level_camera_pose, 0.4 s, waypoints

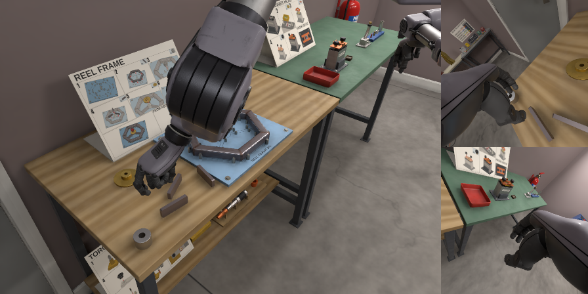R 675 499 1131, 0 100 0, 18 0 98, 36, tips 15 21 124, 23 73 125, 5 73 126, -11 40 66, -27 38 59. L -154 575 581, 0 100 1, 84 0 54, 49, tips 15 -15 124, 23 -79 126, 5 -79 125, -11 -40 66, -27 -37 60. Base. Camera 1546, 0 62 79, 100 -1 0
R669625533500600500518500598036t500500500i500500500m500500500r500500500l500500500 L461644395500600501584500554049t500500500i500500500m500500500r500500500l500500500 B500500500

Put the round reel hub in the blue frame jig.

Ri499500500 L454651375500600500568500574049r500500499l500500499
